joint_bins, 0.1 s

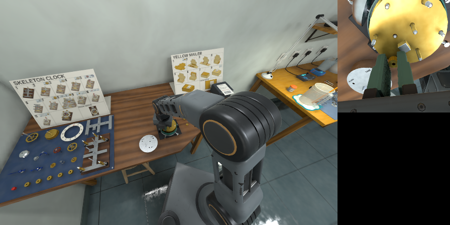R joints -50 20 113 0 47 -139, 324 315 78, 0 1 -100, 16 -99 -1, 14. Torso joints 472. Base. Head 17 52. Camera 11 188 643, 59 18 -79, 29 -96 0

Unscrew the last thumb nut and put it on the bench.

128 128 129 128 128 92 0 128 128 128 128 128 128
